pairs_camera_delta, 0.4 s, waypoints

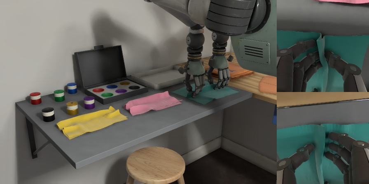R 372 -35 1383, 1 94 35, 60 27 -75, 29, tips 0 -28 144, 23 20 146, 0 19 146, -23 10 147. L 243 -2 1295, 2 94 35, -60 -27 75, 2, tips 0 12 147, 23 -23 147, 0 -7 148, -23 -1 147. Base. Camera 479, -1 -94 -35

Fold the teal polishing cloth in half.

R: position x=-1 y=+1 z=+2 rotation rx=+0.7 ry=+0.5 rz=+0.6 grip=-29 thumb thumb_x=+0 thumb_y=+25 thumb_z=-9 index index_x=+0 index_y=-16 index_z=-4 middle middle_x=+0 middle_y=-16 middle_z=-4 ring ring_x=+0 ring_y=-16 ring_z=-6 | L: position x=+0 y=+3 z=+0 rotation rx=-0.2 ry=+0.1 rz=-0.1 grip=-2 thumb thumb_x=+0 thumb_y=-27 thumb_z=-16 index index_x=+0 index_y=+15 index_z=-5 middle middle_x=+0 middle_y=+17 middle_z=-8 ring ring_x=+0 ring_y=+14 ring_z=-7 | base forward=+0 left=+0 turn_left=+0.0
